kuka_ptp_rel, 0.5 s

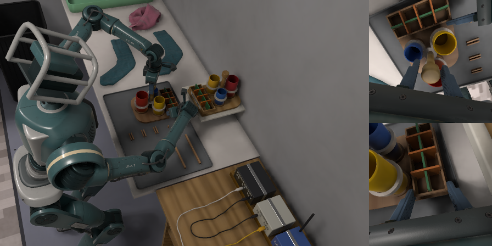R joints 61 -5 -56 49 -107 68 -50, 558 135 38, 2 62 -79, 100 -3 0, 63. L joints 111 46 -114 101 -77 80 19, 466 217 149, 0 0 -100, -54 -84 0, 41. Torso joints 336. Base. Camera 28 -872 1369, 32 54 -78, 92 -38 11

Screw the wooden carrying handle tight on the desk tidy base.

R: GRIP(56.8)
L: PTP_REL {A1 0.12, A2 -0.23, A3 -0.12, A4 0.20, A5 -0.41, A6 0.15, A7 4.18}
L: GRIP(37.5)
